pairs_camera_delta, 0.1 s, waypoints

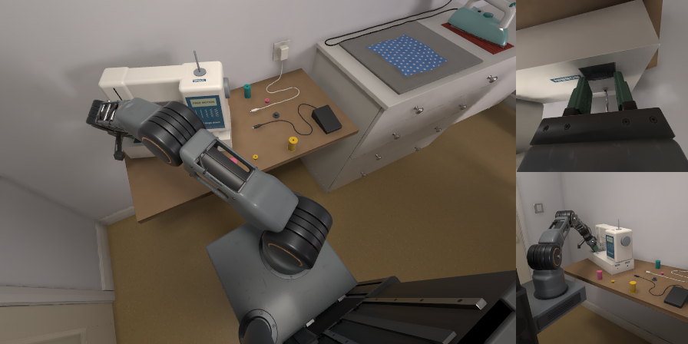R -441 -145 791, -5 6 100, -100 8 -5, 38. Base. Camera 705, 0 -51 -86

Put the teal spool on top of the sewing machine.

position x=+1 y=+1 z=-6 rotation rx=+0.1 ry=+0.1 rz=+0.3 | base forward=+0 left=+0 turn_left=+0.0
